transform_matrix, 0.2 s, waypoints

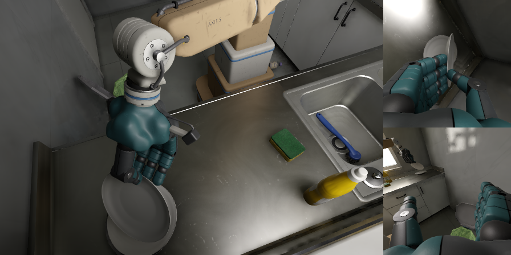R 598 -353 173, 50 85 -16, 83 -52 -18, 156, tips 0 -96 181, 43 93 184, 14 93 184, -14 93 184, -43 93 184. L 650 711 227, 35 34 -88, 63 61 48, 0, tips 0 12 180, 43 -10 182, 14 -10 182, -14 -10 182, -43 -10 182. Camera 563 903 673, -11 -49 -86, -95 32 -7
right matrix: 0.241 0.834 0.496 0.598 0.046 -0.520 0.853 -0.353 0.969 -0.182 -0.164 0.173; gripper: 0.156; thumb: 0.000 -0.096 0.181; index: 0.043 0.093 0.184; middle: 0.014 0.093 0.184; ring: -0.014 0.093 0.184; little: -0.043 0.093 0.184
left matrix: -0.697 0.628 0.345 0.650 0.717 0.611 0.335 0.711 0.000 0.481 -0.877 0.227; gripper: 0.000; thumb: 0.000 0.012 0.180; index: 0.043 -0.010 0.182; middle: 0.014 -0.010 0.182; ring: -0.014 -0.010 0.182; little: -0.043 -0.010 0.182

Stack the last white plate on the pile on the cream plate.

right matrix: 0.240 0.834 0.497 0.598 0.045 -0.521 0.853 -0.353 0.970 -0.182 -0.163 0.173
left matrix: -0.690 0.628 0.360 0.652 0.724 0.600 0.342 0.709 -0.001 0.496 -0.868 0.211; thumb: 0.000 -0.007 0.170; index: 0.043 -0.002 0.179; middle: 0.014 -0.002 0.179; ring: -0.014 -0.002 0.179; little: -0.043 -0.003 0.179
